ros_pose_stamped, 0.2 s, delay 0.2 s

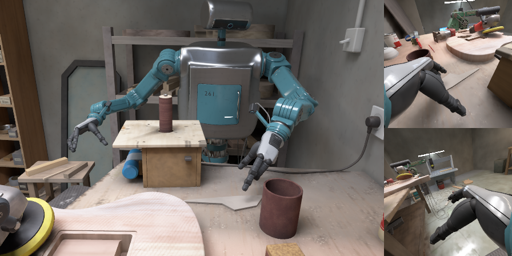R 439 -491 851, 65 52 -56, 66 -74 8, 96, tips 15 -12 123, 21 106 124, 4 106 125. L 720 59 904, 0 -56 -83, -100 0 -1, 71, tips 15 12 123, 15 -105 124, 6 -44 75. Camera 1365 -36 1247, -95 -7 -32, -8 100 2
right_pose: {position: {x: 0.4390, y: -0.4909, z: 0.8508}, orientation: {x: -0.818, y: -0.330, z: -0.451, w: 0.136}}
right_gripper: {position: 0.0960}
right_thumb: {thumb_x: 0.0150, thumb_y: -0.0120, thumb_z: 0.1231}
right_index: {index_x: 0.0212, index_y: 0.1056, index_z: 0.1243}
right_middle: {middle_x: 0.0040, middle_y: 0.1063, middle_z: 0.1253}
left_pose: {position: {x: 0.7195, y: 0.0590, z: 0.9040}, orientation: {x: 0.674, y: -0.678, z: 0.210, w: 0.207}}
left_gripper: {position: 0.0711}
left_thumb: {thumb_x: 0.0150, thumb_y: 0.0118, thumb_z: 0.1231}
left_index: {index_x: 0.0151, index_y: -0.1049, index_z: 0.1240}
left_middle: {middle_x: 0.0059, middle_y: -0.0438, middle_z: 0.0745}

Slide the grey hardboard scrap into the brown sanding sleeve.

right_pose: {position: {x: 0.4391, y: -0.4907, z: 0.8508}, orientation: {x: -0.818, y: -0.330, z: -0.451, w: 0.136}}
left_pose: {position: {x: 0.7315, y: 0.0328, z: 0.9335}, orientation: {x: 0.677, y: -0.674, z: 0.213, w: 0.202}}
left_gripper: {position: 0.0532}
left_thumb: {thumb_x: 0.0150, thumb_y: -0.0012, thumb_z: 0.1244}
left_index: {index_x: 0.0151, index_y: -0.0898, index_z: 0.1232}
left_middle: {middle_x: 0.0058, middle_y: -0.0436, middle_z: 0.0744}
